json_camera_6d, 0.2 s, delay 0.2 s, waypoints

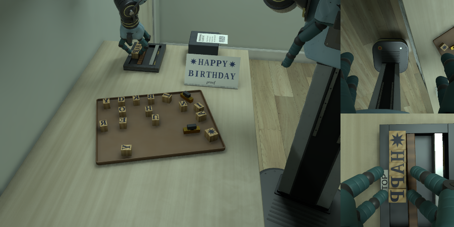R -129 -248 1266, 5 45 89, 99 9 -10, 34, tips 19 -25 131, 19 25 131, -19 21 129, -19 -21 130. L 283 -88 609, 0 79 61, -88 -29 37, 112, tips 19 66 131, 19 -66 131, -19 -66 131, -19 66 131. Base. Camera 629, 1 -79 -61
{"right": {"position": [-0.129, -0.248, 1.266], "rotation": [0.125, -0.887, 0.445, 0.991, 0.090, -0.098], "gripper": 0.034, "thumb": [0.019, -0.025, 0.131], "index": [0.019, 0.025, 0.131], "middle": [-0.019, 0.021, 0.129], "ring": [-0.019, -0.021, 0.130]}, "left": {"position": [0.283, -0.088, 0.609], "rotation": [-0.467, 0.542, -0.699, -0.884, -0.290, 0.366], "gripper": 0.112, "thumb": [0.019, 0.066, 0.131], "index": [0.019, -0.066, 0.131], "middle": [-0.019, -0.066, 0.131], "ring": [-0.019, 0.066, 0.131]}, "base": [0.000, 0.000, 0.000]}

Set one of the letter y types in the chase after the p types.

{"right": {"position": [-0.128, -0.252, 1.262], "rotation": [0.129, -0.887, 0.444, 0.990, 0.093, -0.102], "gripper": 0.033, "thumb": [0.019, -0.025, 0.131], "index": [0.019, 0.025, 0.131], "middle": [-0.019, 0.024, 0.130], "ring": [-0.019, -0.024, 0.131]}, "left": {"position": [0.283, -0.088, 0.609], "rotation": [-0.467, 0.542, -0.699, -0.884, -0.290, 0.366], "gripper": 0.112, "thumb": [0.019, 0.066, 0.131], "index": [0.019, -0.066, 0.131], "middle": [-0.019, -0.066, 0.131], "ring": [-0.019, 0.066, 0.131]}, "base": [0.000, -0.001, 0.001]}
